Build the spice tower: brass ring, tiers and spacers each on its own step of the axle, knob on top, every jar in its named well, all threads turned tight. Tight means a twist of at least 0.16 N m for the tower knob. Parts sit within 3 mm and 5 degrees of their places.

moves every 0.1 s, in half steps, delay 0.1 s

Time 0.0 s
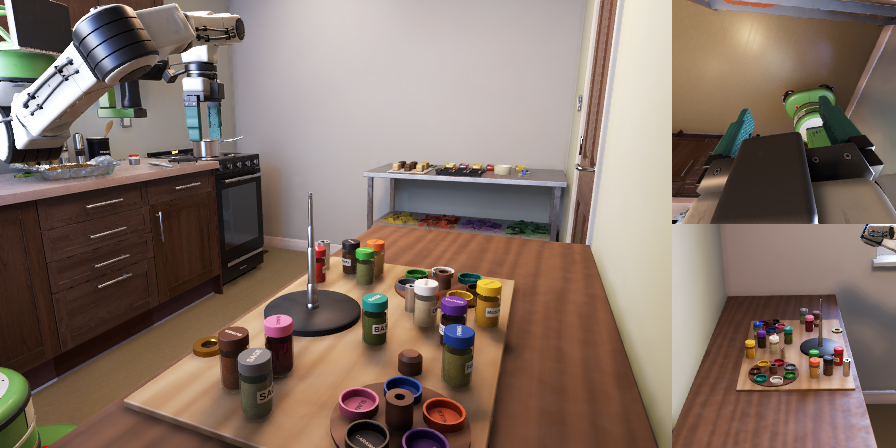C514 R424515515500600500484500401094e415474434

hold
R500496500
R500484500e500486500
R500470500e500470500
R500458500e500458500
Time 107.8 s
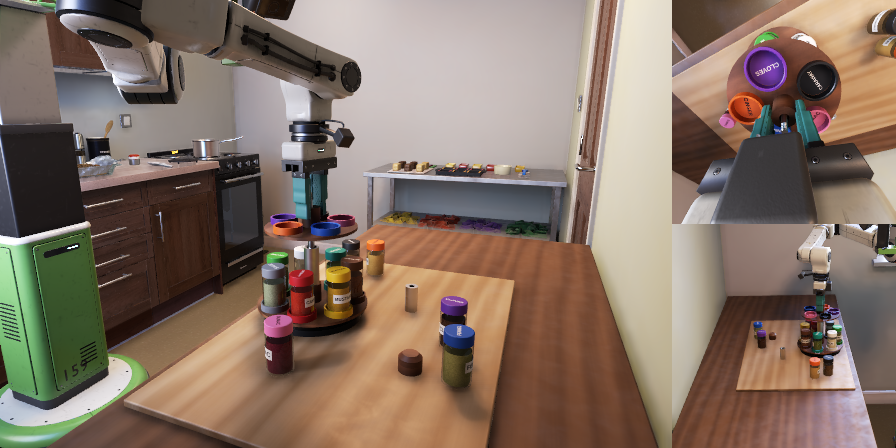C514 R488548449500600500559500580033e437469387

R498538500
R500532500
R500522500500500500515
R500510500
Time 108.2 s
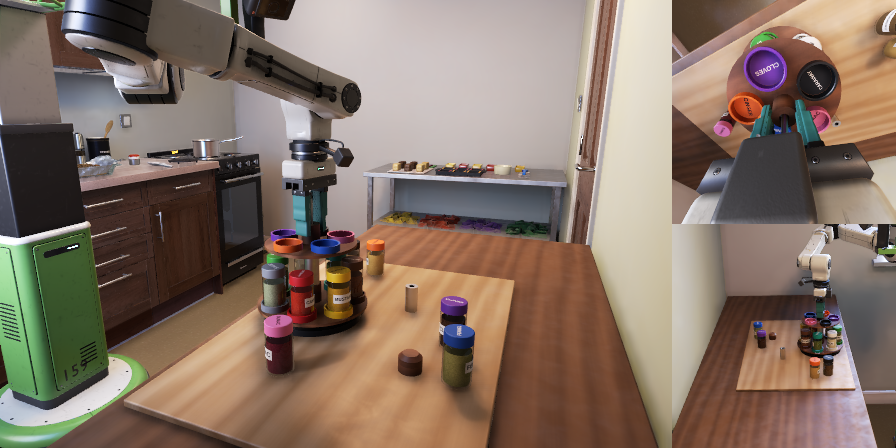C514 R488555449500600500559500580033e438473386

hold
hold
hold
hold
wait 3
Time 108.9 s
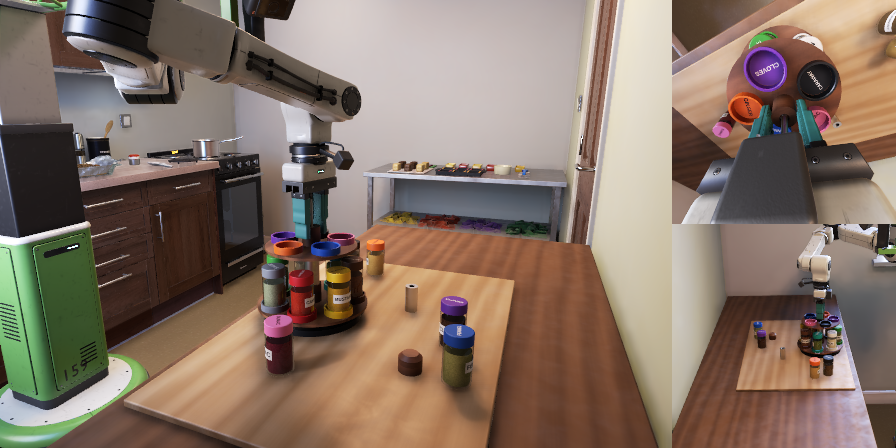C514 R488555449500600500559500580045e438474386

hold
hold
hold
R500486500
R502470500
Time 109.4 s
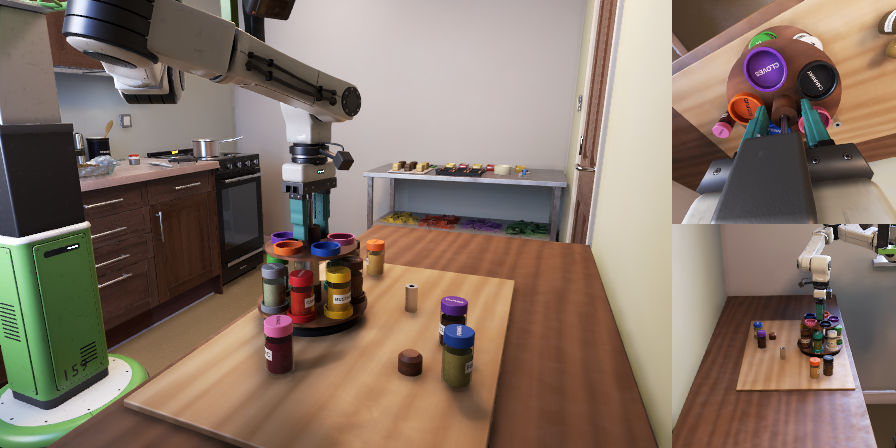C514 R488553449500600500559500580048e438473386

R507450495500496500500
R516440488500492500500
R539452476500484500500
R560474469500476500490
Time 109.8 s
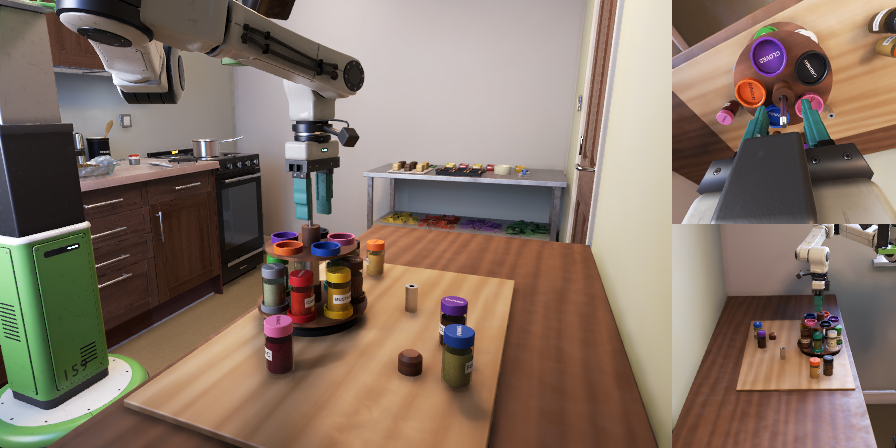C514 R494543445500600500552500585048e437467387

R578502471500470500500
R589522482500466500500
R593538499500466500500
R589546510500466500500
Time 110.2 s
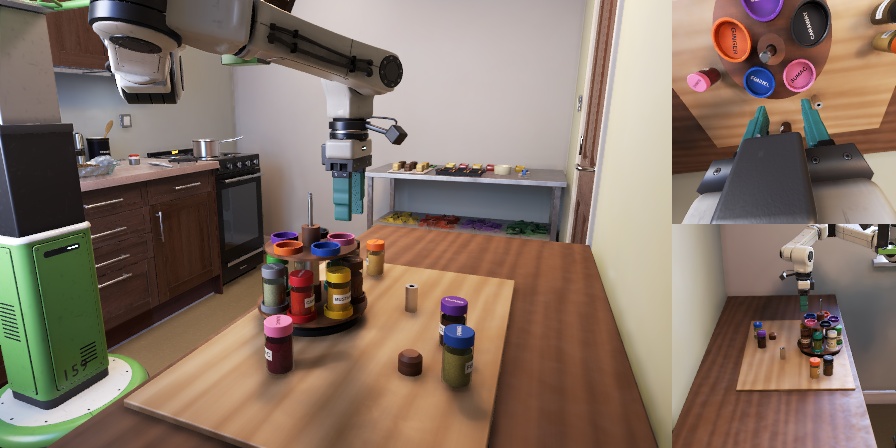C514 R512548443499600500530500595038e448471390

R584552522500468498500
R579558531500470498500
R572566535498472498500
R563572533498474498500
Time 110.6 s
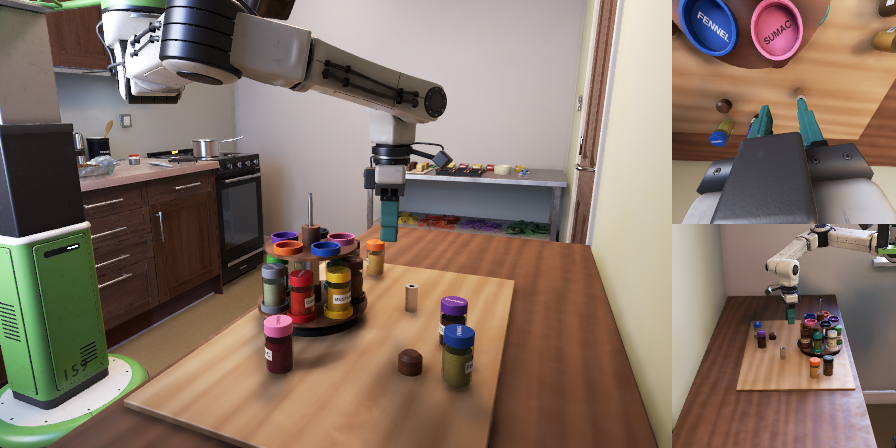C514 R528561449499600500508500600038e464480399

R549576528500478498500
R534576522500484498500
R519558512
R507536505
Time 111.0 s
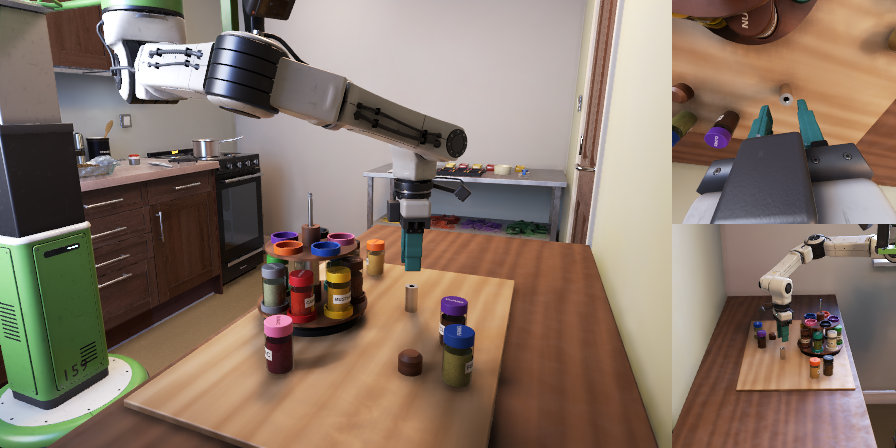C514 R535574453500600500499500600038e472490405

R502518500
R500508502500498500500
hold
hold
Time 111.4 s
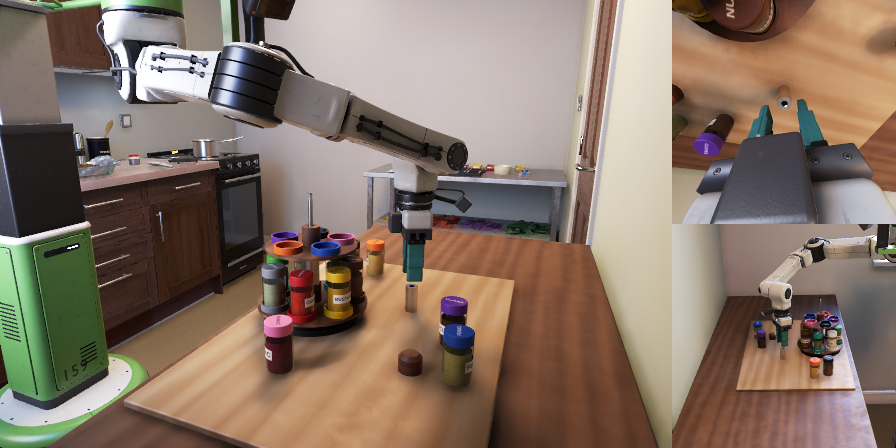C514 R535576453500600500498500600038e472492406

hold
R500498500
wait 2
R500508500
R500518500
R498532500
R498540500
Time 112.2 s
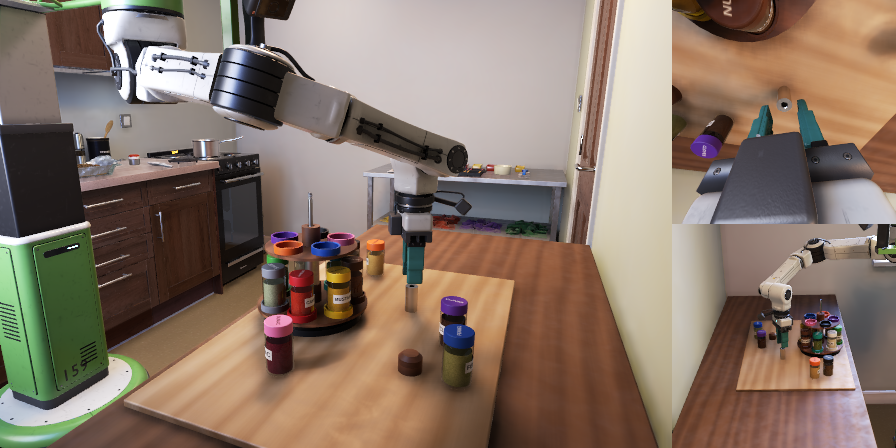C514 R535579453500600500498500600038e472494406

R500536500
R500522500500500500478
R500512500
R500506500
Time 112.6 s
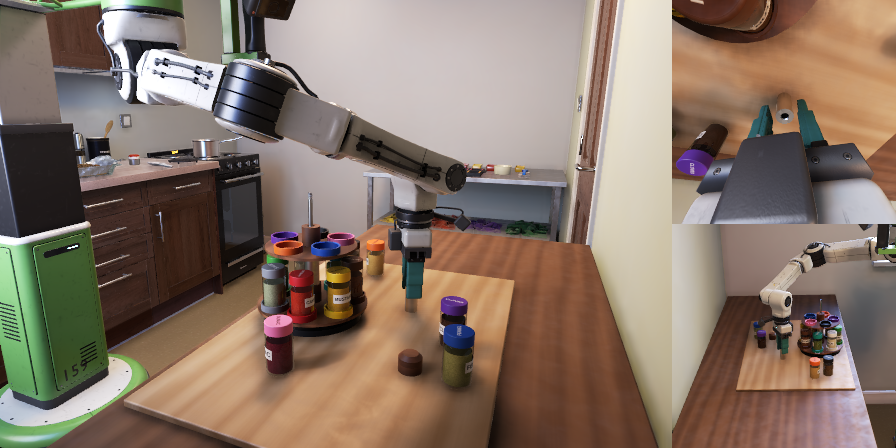C514 R535585453499600500498500600038e473497407

hold
hold
R500500500
hold
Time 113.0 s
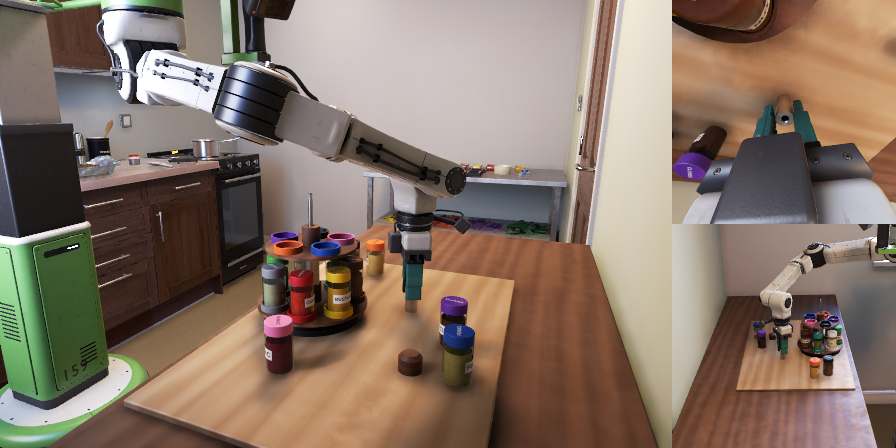C514 R535586453500600500498500600023e473497407

hold
hold
R500500500500500498490
hold
hold
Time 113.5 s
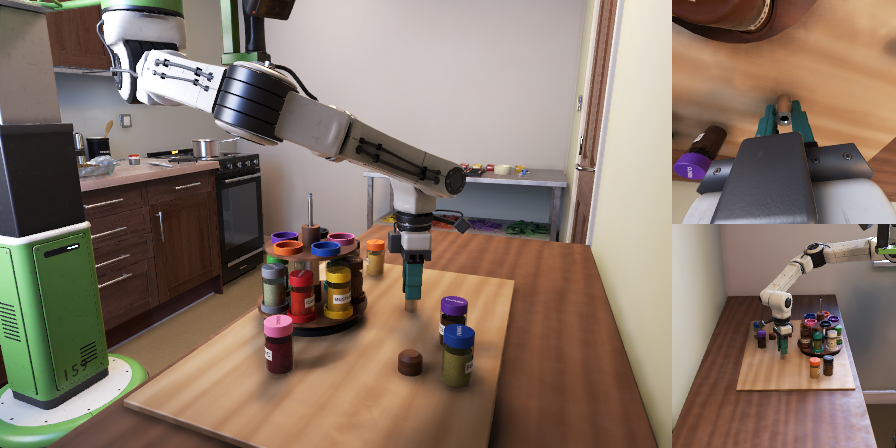C514 R535586453500600500498500600023e473497407

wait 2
R500486500
R498466500
R494436499500498500500
R488412499500496502500e488456482
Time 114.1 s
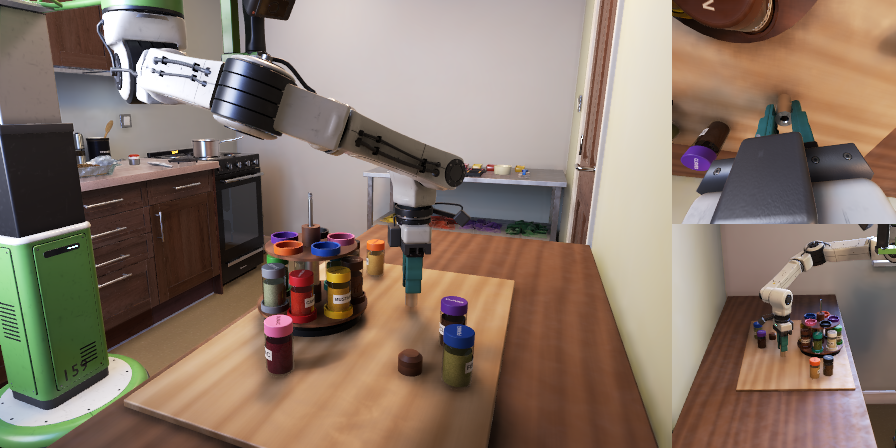C514 R534579453500600500498500600023e472493406

R478398499500490502500e479444475
R466396498500486500500
R454398497500482500500
R448402496500478502500
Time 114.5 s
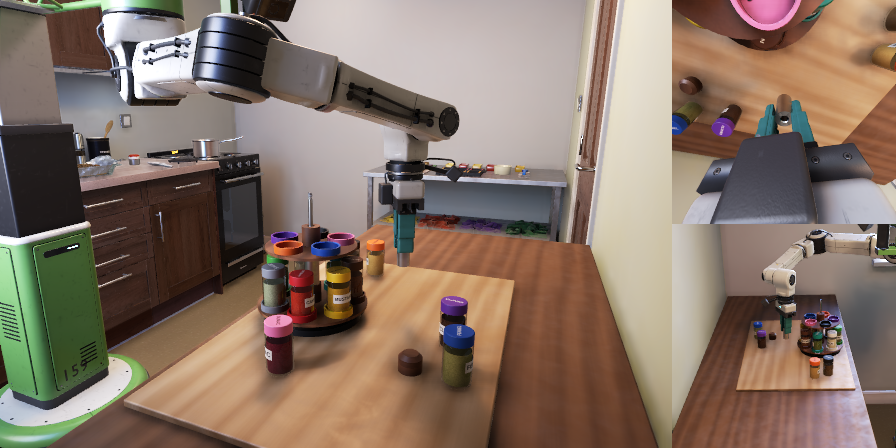C514 R528557452501600500488500599023e466480400

R442406495500476502500
R438406497500474500500
R434408496500472500500
R432412496500472502500
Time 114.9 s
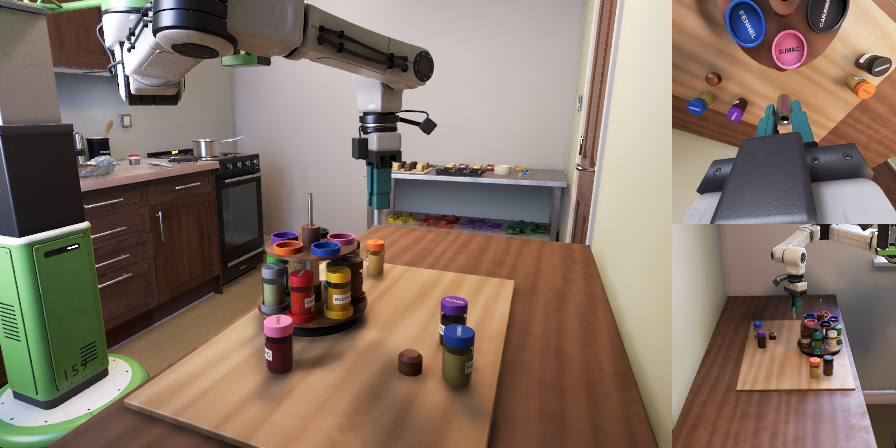C514 R515537451501600500470501595023e455467395

R430414494500470502500
R430416496502470502500
R426420495502468502500
R422430495500468500500
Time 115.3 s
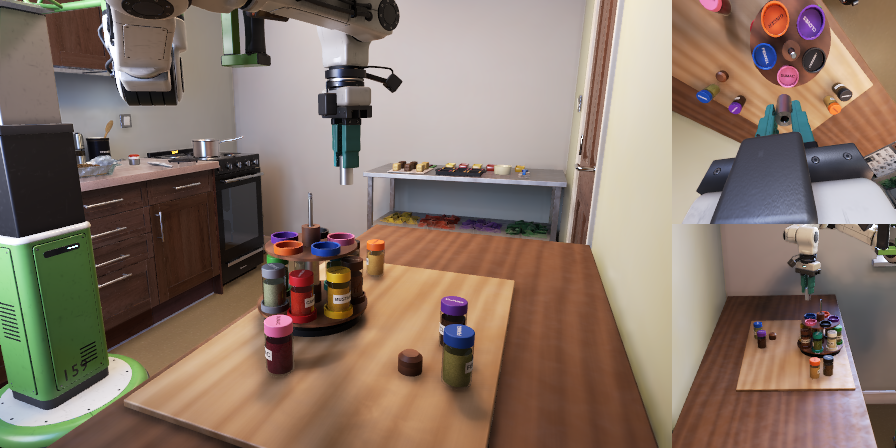C514 R500520450500600500449500586023e442457391

R430456494500472500500
R446486496500476502500
R468512498500486502500
R486522500500494500500
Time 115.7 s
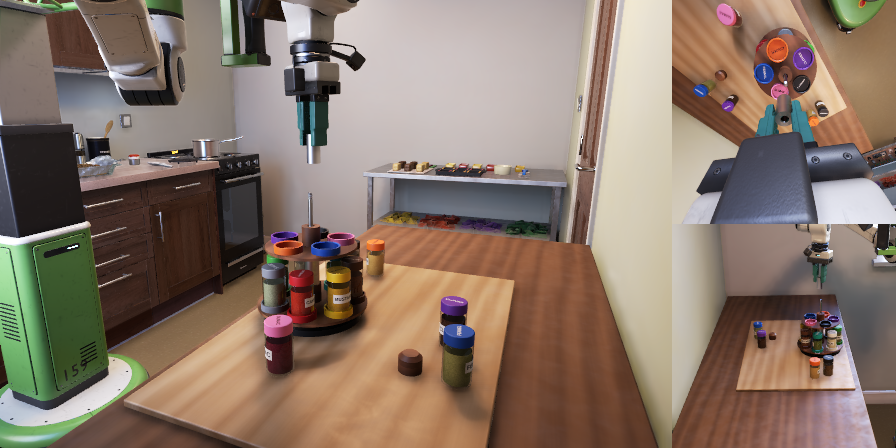C514 R488515449500600500435500576023e432456388

R496518500
R500508500
R500502500
hold
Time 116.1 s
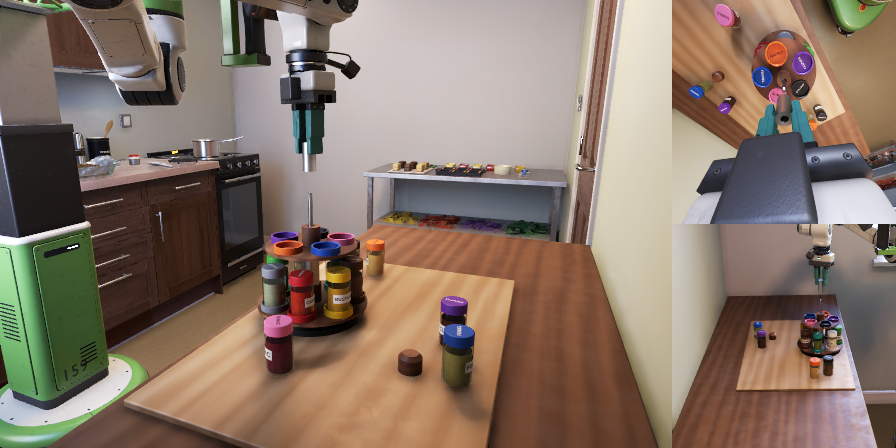C514 R487518449500600500435500576023e432457388

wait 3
R500516500
R500532502
R500540502
R498540500
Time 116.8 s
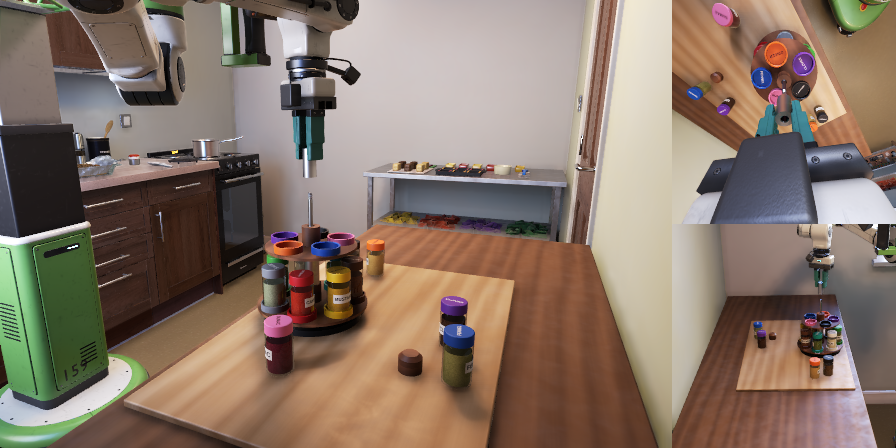C514 R487522449500600500435500576023e433460387

R500534500
R500524500
R500520500
R498522500
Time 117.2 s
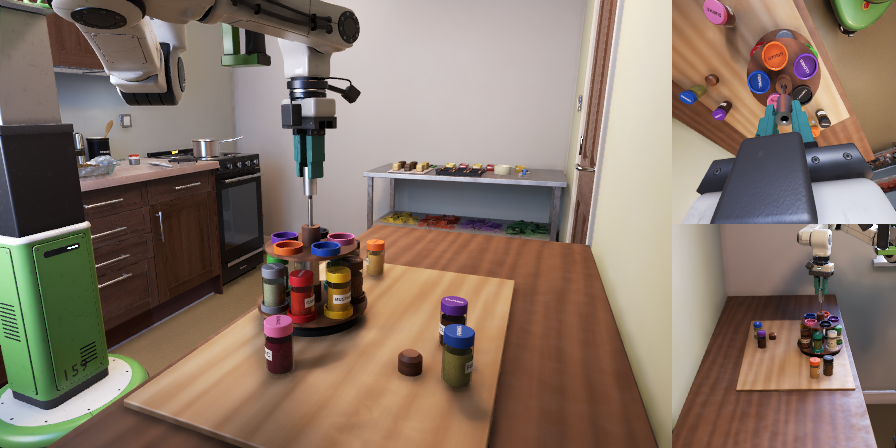C514 R487530449500600500435500576023e434464387

R500530502
R500538502
R500542500e505532495
R500542500
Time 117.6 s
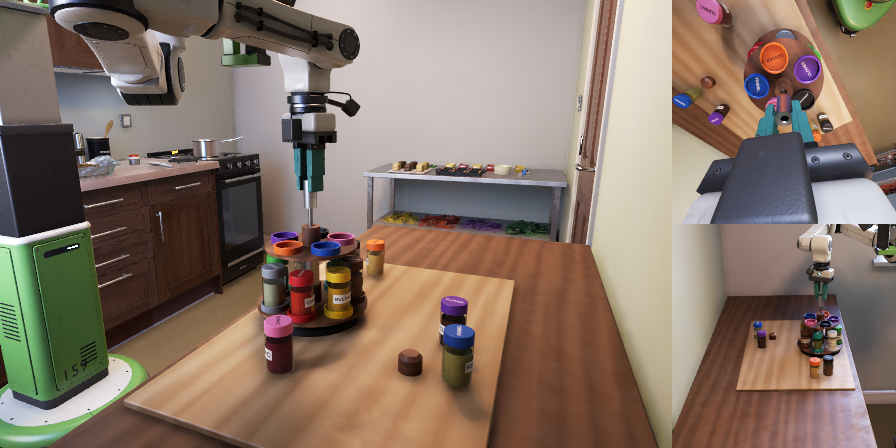C514 R487536449500600499435501576023e435469386

R500534500
R500522500500500500515
R500508500
R500502500
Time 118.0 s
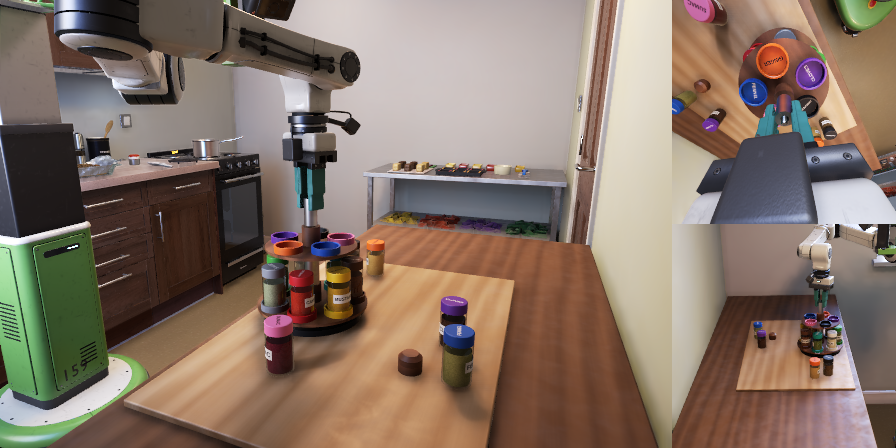C514 R487543449500600500435500576023e436472386

hold
hold
hold
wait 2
R498486500
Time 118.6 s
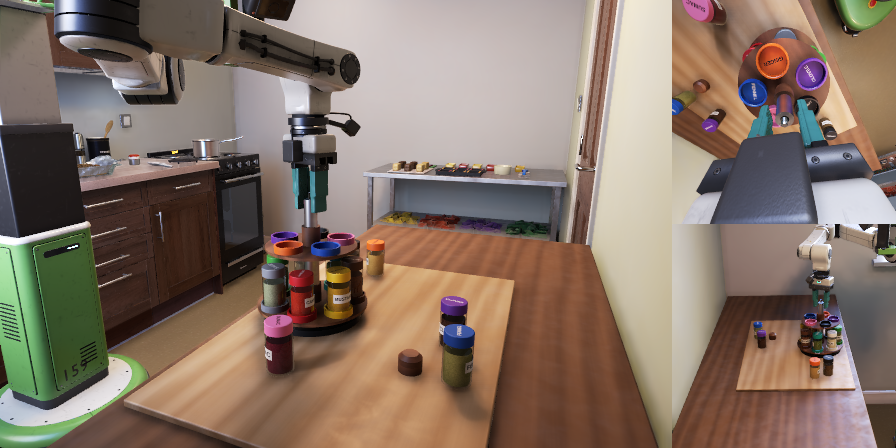C514 R487543449500600500435500576038e436472386

R500470500
R512450501500502500500
R530440501500506500500
R557454499500512500500
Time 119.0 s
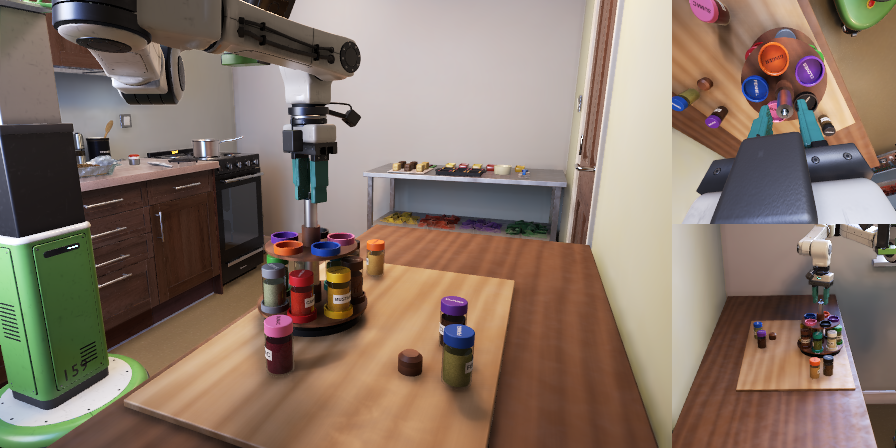C514 R490533449500600500436500577038e437467387

R583480496500518500518
R596504485500522500500
R598520475500522500500
R593534464500522500500
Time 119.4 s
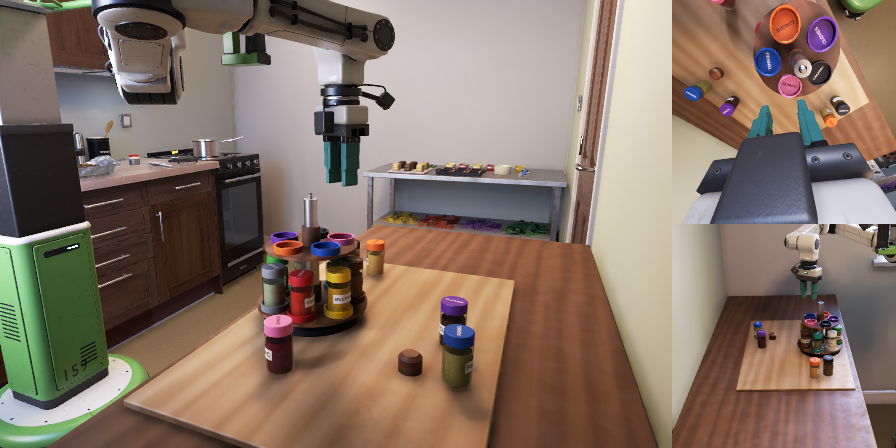C514 R507532447500600500447500585046e448467391

R590542456500522500500
R583546447500520498500
R577548443500520498500
R571552440498520498500
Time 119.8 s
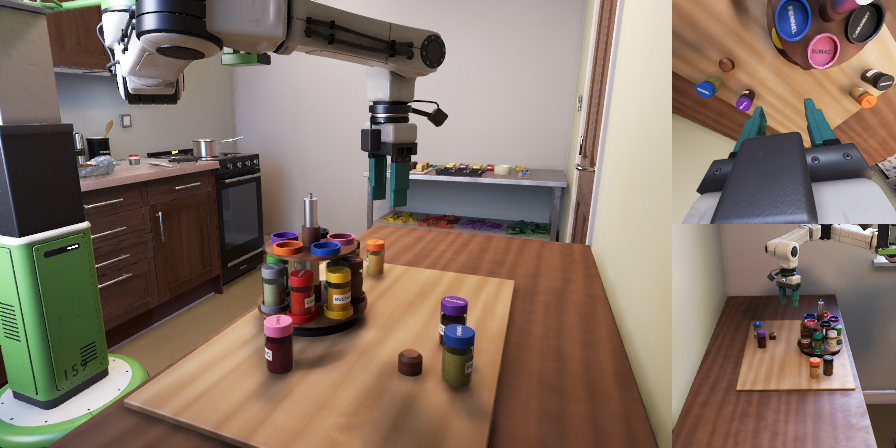C514 R527542436499600501462499593056e456474394

R569556440498520500500
R564564437498520500500
R557570440500518498500
R546576449500514498500
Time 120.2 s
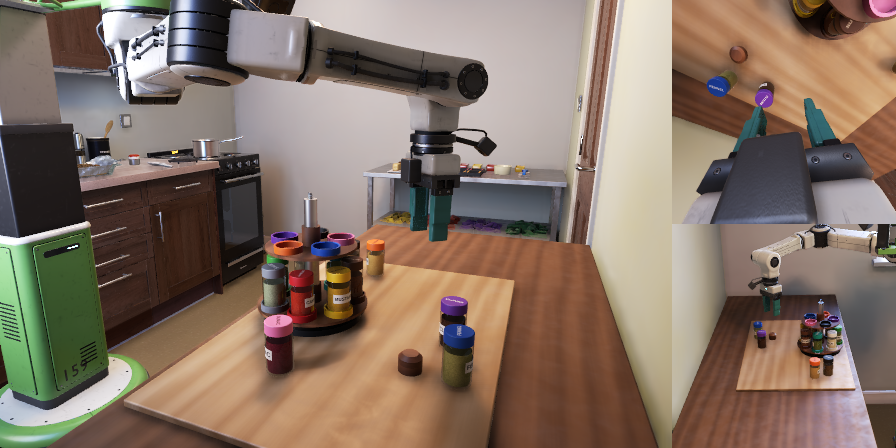C514 R540553425499600500474500597056e464482398

R535576462498510498500
R519562476498506498500
R507540489
R502520496500502500500
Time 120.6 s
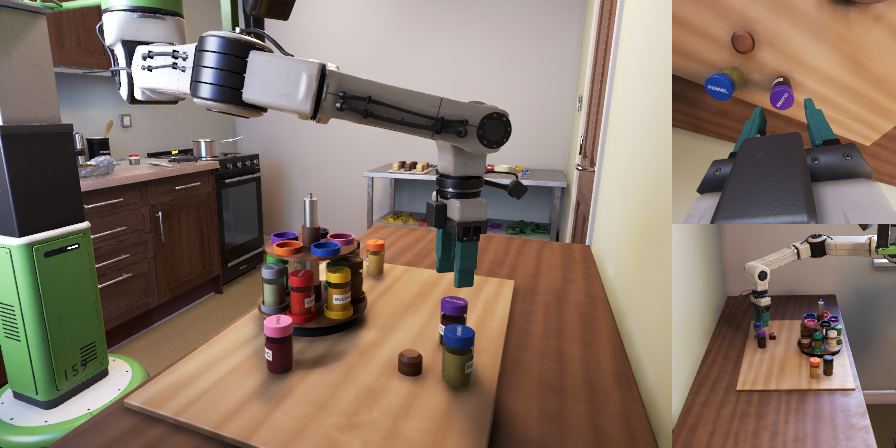C514 R546567418500600500481500598056e467490401

R500510500
hold
hold
hold
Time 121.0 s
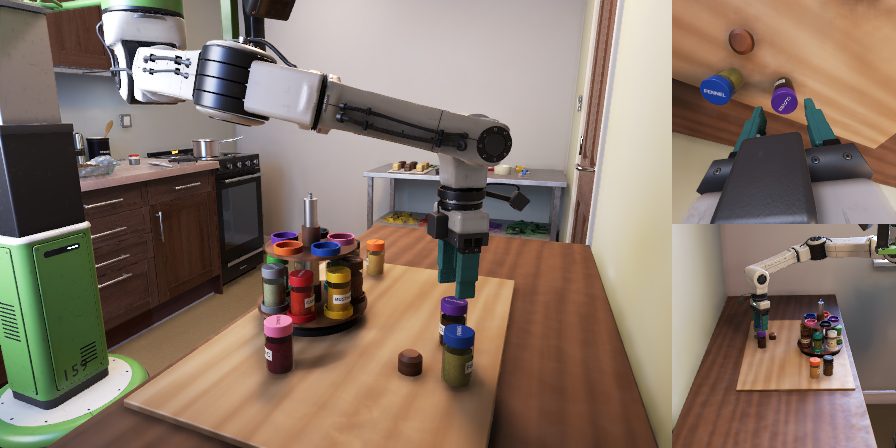C514 R546569418500600500481500598056e467491402

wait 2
R500510502
R500524502
R500542502
R500554500
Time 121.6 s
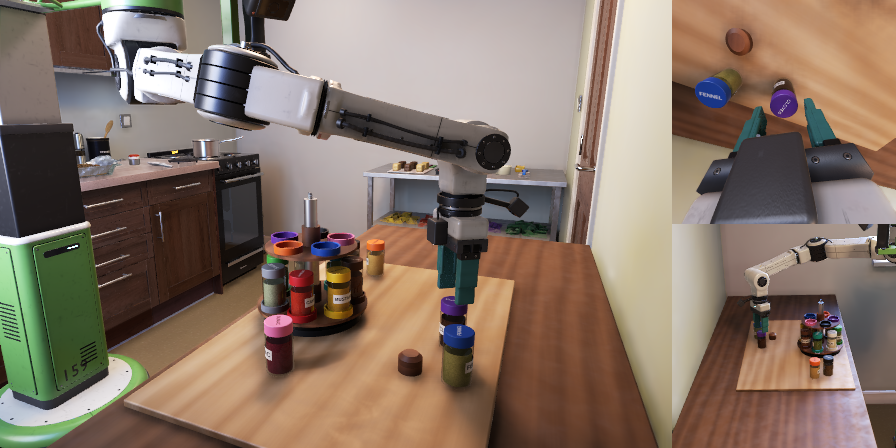C514 R546575418500600500481500598056e468494403

R498560500
R498558500
R500546500
R500532500498500500478
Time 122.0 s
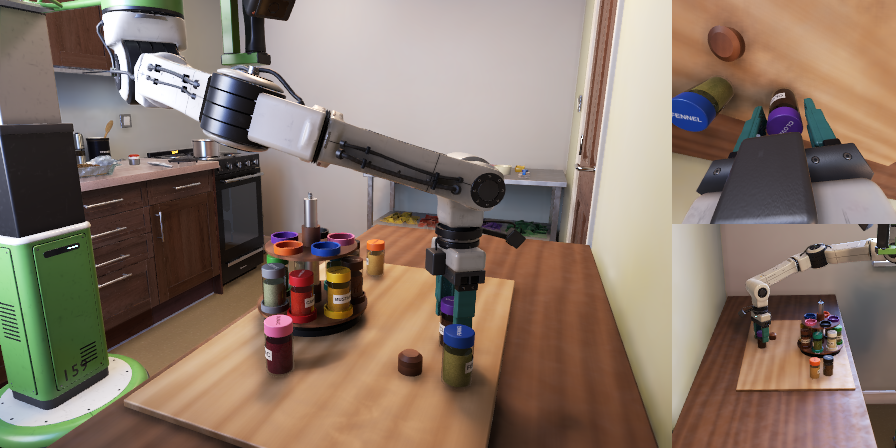C514 R546586418500600501481499598056e469501405

R500516500
R500508500
hold
hold
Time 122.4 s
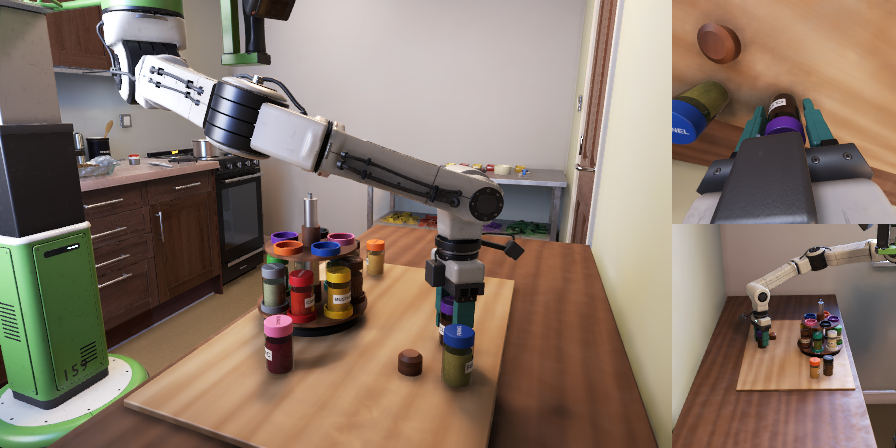C514 R546588418500600500481500598043e469502406

hold
hold
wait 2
R500482500500500500490
R498466500
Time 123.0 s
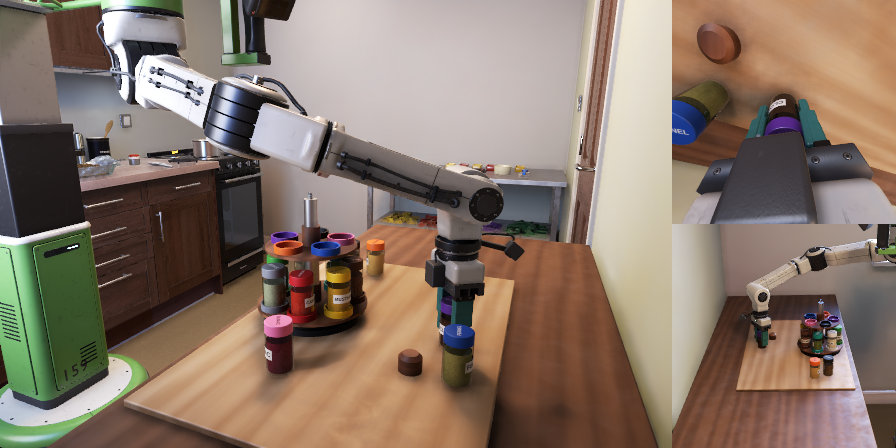C514 R546586418500600500481500598042e469501405

R484446496
R469434492
R444428483
R420434479502500500500
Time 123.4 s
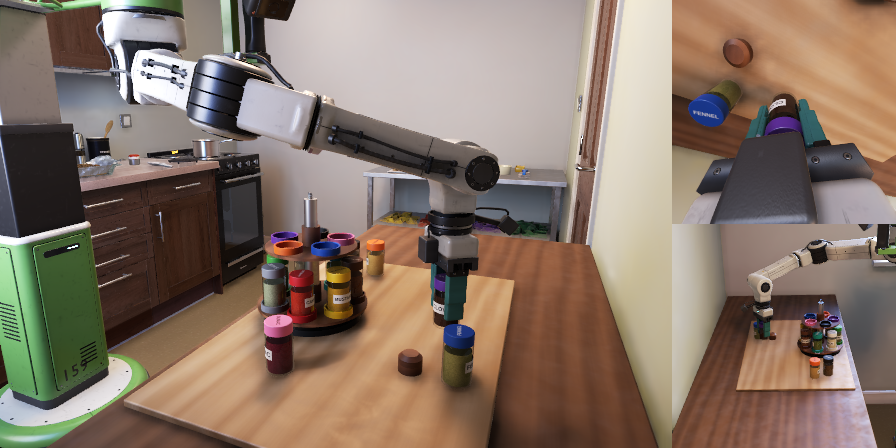C514 R540574416500600499481501598041e462493398

R406440477e410466445
R402446479e405464451
R399450482e408460459
R397452486e405462465
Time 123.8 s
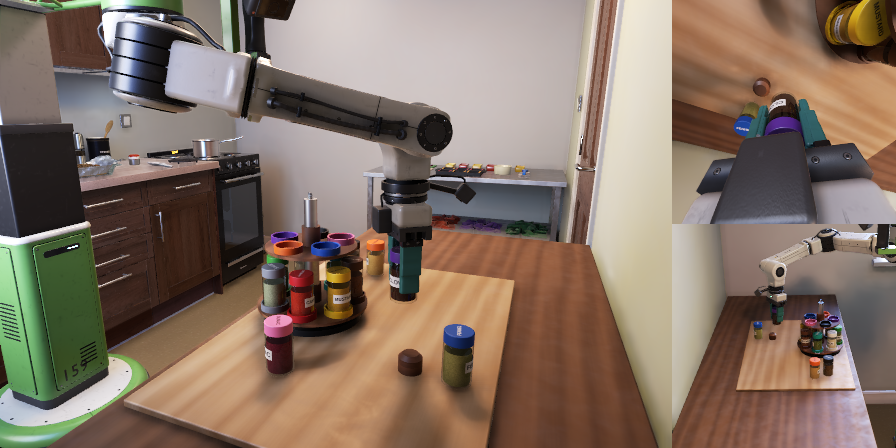C514 R519563411500600500481500598041e442485387

R398450494e403464473
R397454502
R397456516
R402456531
